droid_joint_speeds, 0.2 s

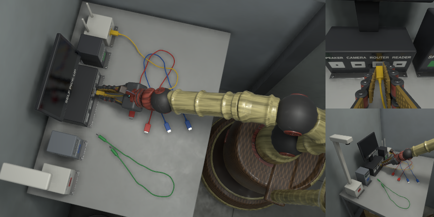R joints -6 -28 74 79 127 -3 50, 702 57 65, 80 4 -60, 10 -99 7, 15. Torso joints 27. Camera 393 317 1491, 6 -19 -98, -94 -33 0

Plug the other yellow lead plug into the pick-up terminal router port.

[0.00, 0.09, -0.04, -0.06, 0.00, 0.00, 0.00, 1.00, 0.000]
